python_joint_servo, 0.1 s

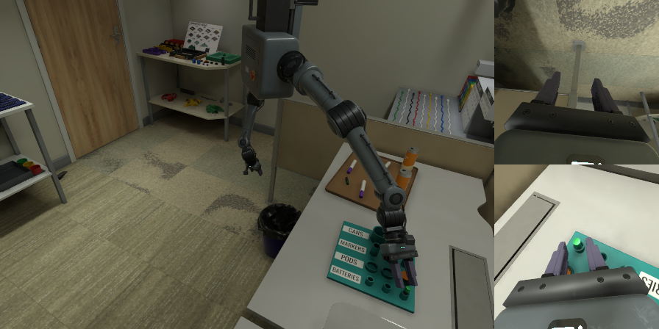R joints -42 86 -15 64 -25 -29 -13, 157 -915 784, -7 -75 -66, -99 10 -1, 36. L joints 8 19 -125 58 34 -61 131, 67 225 441, 42 28 -87, -56 83 0, 60. Torso joints 404. Base. Camera -516 -1295 1581, 27 79 -56, 96 -29 4
right.servo_j([-0.725, 1.497, -0.255, 1.110, -0.438, -0.509, -0.224])
right.gripper.move(0.036)
left.servo_j([0.132, 0.338, -2.178, 1.006, 0.598, -1.072, 2.281])
left.gripper.move(0.060)
torso.move(0.404)
base.move(0.000, 0.000, 0.000)

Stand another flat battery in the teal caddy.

right.servo_j([-0.686, 1.764, -0.580, 1.298, -0.419, -0.373, 0.157])
left.servo_j([0.135, 0.339, -2.186, 1.009, 0.594, -1.076, 2.289])
